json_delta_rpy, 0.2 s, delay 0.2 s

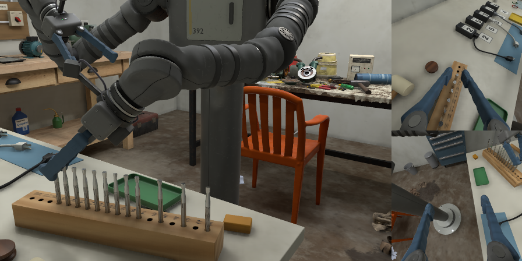R 386 -239 252, 5 75 -66, 98 -16 -12, 124. L 745 -71 120, 19 -71 -67, -97 -26 0, 25. Camera 1197 368 367, -89 -35 -30, -36 93 0

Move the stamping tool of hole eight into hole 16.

{"left": {"position": {"x": -2.5, "y": 46.2, "z": 2.5}, "rotation": {"roll": -0.6, "pitch": -0.1, "yaw": -0.6}}}
